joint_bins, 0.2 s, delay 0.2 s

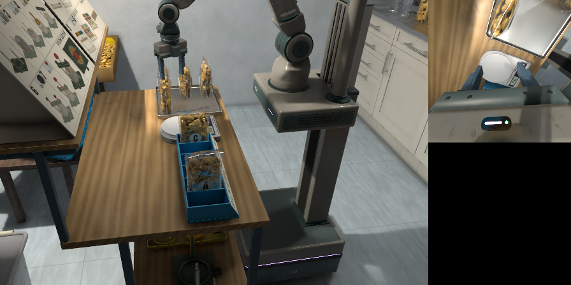R joints -4 22 -6 111 3 48 62, 518 -4 204, 0 0 -100, -91 -42 0, 70. Torso joints 595. Base. Camera 601 1286 747, -16 -82 -55, -98 18 1

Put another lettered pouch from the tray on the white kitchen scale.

133 133 120 121 133 130 141 161 128 128 128 128
